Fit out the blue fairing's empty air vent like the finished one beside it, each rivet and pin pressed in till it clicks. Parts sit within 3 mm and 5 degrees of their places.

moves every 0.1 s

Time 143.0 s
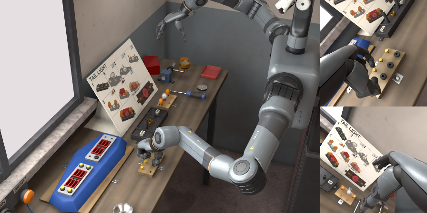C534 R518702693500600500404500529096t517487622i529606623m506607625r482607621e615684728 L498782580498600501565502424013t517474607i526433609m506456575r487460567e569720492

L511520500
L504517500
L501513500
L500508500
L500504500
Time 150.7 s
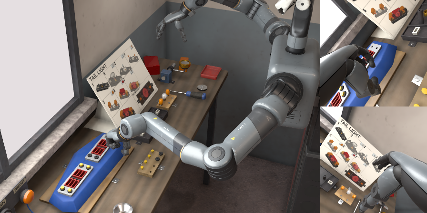C534 R518703694500600500404500529096t517487622i529606623m506607625r482607621e615684728 L470773585497600502564503424013t518474607i526434609m506457574r487460566e551719506

L550507505500500499500
L550510505499500498500
L550513505
L550515505
L541517504
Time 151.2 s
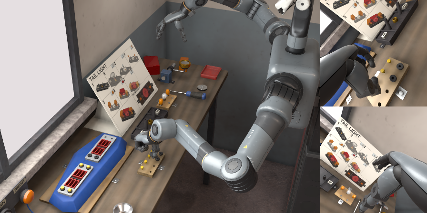C534 R518703694500600500404500529096t517487622i529606623m506607625r482607621e615684728 L497779588498600502565502424013t518474607i526434609m506457574r487460566e564722496

L529519503
L516519501
L506518500
L501515500499500499500
L501511500
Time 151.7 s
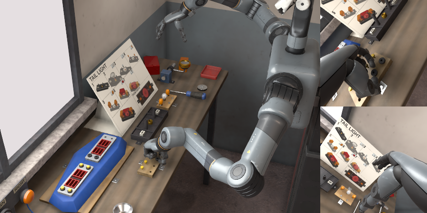C534 R518703694500600500404500529096t517487622i529606623m506607625r482607621e615684728 L503788588499600501565501424013t518474607i526434609m506457574r487460566e570726496

L500506500
hold
hold
hold
Lt500496500i500504500
Lt500495500i500505500
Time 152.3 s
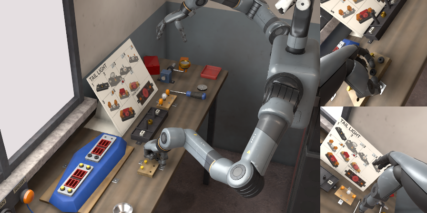C534 R518703694500600500404500529096t517487622i529606623m506607625r482607621e615684728 L503789588499600501565501424010t517473607i526436609m506457574r487460566e570727496

hold
L499501500i500505500
Li500505500
Lt500502500i500501500
Lt500499499i500501499m500500498r500500499
